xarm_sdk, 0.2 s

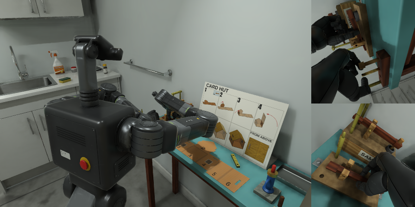R 591 -51 42, 4 13 -99, 91 -41 -1, 3, tips 16 33 125, 16 58 125, 7 44 68, -10 42 60, -21 41 54. L 488 62 62, 48 76 -44, -84 54 1, 10, tips 17 -29 107, 18 -64 108, 6 -43 75, -10 -40 66, -22 -39 60. Base. Camera -357 -504 623, 78 47 -41, 50 -87 -5
right.set_servo_cartesian([590.8, -51.3, 41.9, -179.1, -7.8, 65.9])
right.set_gripper_position(28)
right.move_thumb(15.7, 32.9, 124.7)
right.move_index(15.9, 58.3, 125.5)
right.move_middle(6.7, 44.0, 67.7)
right.move_ring(-10.0, 41.7, 60.0)
right.move_little(-21.2, 40.7, 54.3)
left.set_servo_cartesian([488.4, 61.7, 62.0, 179.3, 64.2, -123.0])
left.set_gripper_position(85)
left.move_thumb(17.1, -29.2, 106.7)
left.move_index(17.7, -64.4, 107.8)
left.move_middle(6.3, -43.3, 74.5)
left.move_ring(-10.1, -40.2, 66.5)
left.move_little(-21.6, -39.1, 60.1)
base.move(0.0, 0.0, 0.0)

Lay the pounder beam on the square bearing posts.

right.set_servo_cartesian([590.8, -51.4, 41.7, -179.1, -7.7, 65.9])
right.set_gripper_position(32)
right.move_thumb(15.7, 32.0, 124.7)
right.move_index(15.9, 59.3, 125.5)
right.move_middle(6.6, 43.8, 67.3)
right.move_ring(-10.3, 42.0, 59.5)
right.move_little(-20.7, 40.7, 54.4)
left.set_servo_cartesian([488.4, 61.8, 61.9, 179.3, 64.2, -123.0])
left.set_gripper_position(26)
left.move_thumb(17.1, -33.7, 106.6)
left.move_index(17.7, -60.0, 107.8)
left.move_middle(5.5, -43.3, 74.0)
left.move_ring(-10.2, -40.2, 65.8)
left.move_little(-20.8, -39.0, 59.8)
base.move(-0.1, -0.1, 0.0)
